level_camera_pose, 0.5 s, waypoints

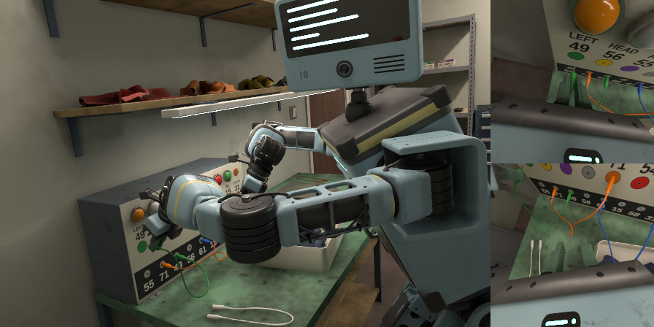R -64 346 995, -57 82 3, 6 0 100, 30. L -287 386 891, -51 79 34, 56 0 83, 11. Base. Camera 560, -2 20 98, 99 10 0
R484587499443582503506500600030 L428597473449579534556500583011 B500500500

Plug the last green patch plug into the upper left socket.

L427597474449579534556500583000
